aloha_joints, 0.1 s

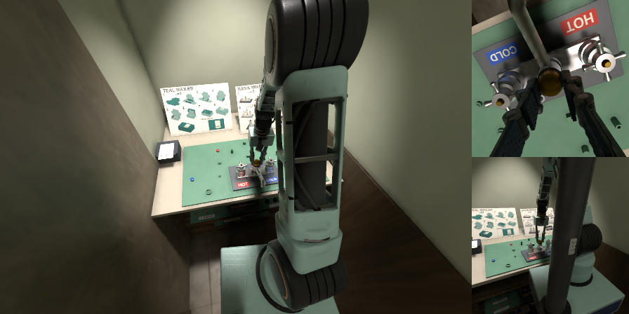R joints -11 27 -14 114 10 40 -10, 471 -7 136, 0 0 -100, -1 100 0, 30. Torso joints 399. Base. Camera -3 129 712, 66 -5 -75, -8 -100 0
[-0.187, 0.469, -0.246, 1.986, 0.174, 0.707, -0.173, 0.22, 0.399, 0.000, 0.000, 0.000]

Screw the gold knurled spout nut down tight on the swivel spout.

[-0.279, 0.484, -0.358, 1.983, 0.253, 0.717, 0.241, 0.15, 0.399, 0.000, 0.000, 0.000]
